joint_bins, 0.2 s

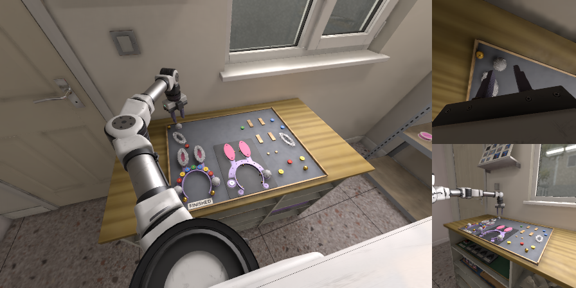R joints -26 93 96 52 83 87 122, 918 3 69, 0 0 -100, 53 -85 0, 41. Torso joints 609. Base. Camera 246 -19 598, 63 -17 -75, -26 -96 0

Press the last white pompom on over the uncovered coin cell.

128 128 128 127 128 128 129 95 128 129 137 128
